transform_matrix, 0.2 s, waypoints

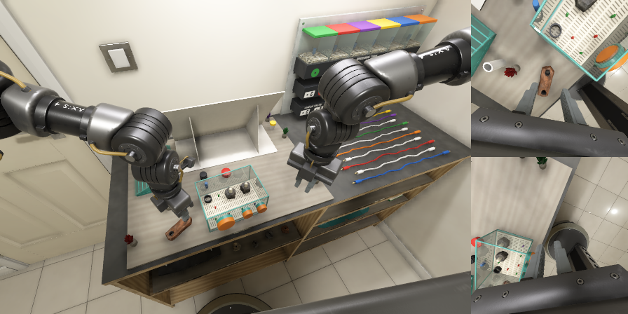R 397 -241 1004, 0 0 -100, -71 -71 0, 19. L 407 107 937, 2 -1 -100, -78 -62 -1, 42. Base. Head -9 49. Camera 127 -11 1463, 65 -10 -75, -15 -99 0
right matrix: 0.706 -0.708 0.000 0.397 -0.708 -0.706 0.003 -0.241 -0.002 -0.002 -1.000 1.004; gripper: 0.019
left matrix: 0.619 -0.785 0.017 0.407 -0.785 -0.620 -0.010 0.107 0.018 -0.007 -1.000 0.937; gripper: 0.042
base: 0.000 0.000 0.000
head: -0.152 0.850

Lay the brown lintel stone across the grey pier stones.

right matrix: 0.706 -0.708 0.000 0.397 -0.708 -0.706 0.003 -0.242 -0.002 -0.002 -1.000 1.003
left matrix: 0.604 -0.797 0.006 0.399 -0.797 -0.604 0.004 0.126 0.001 -0.007 -1.000 0.892
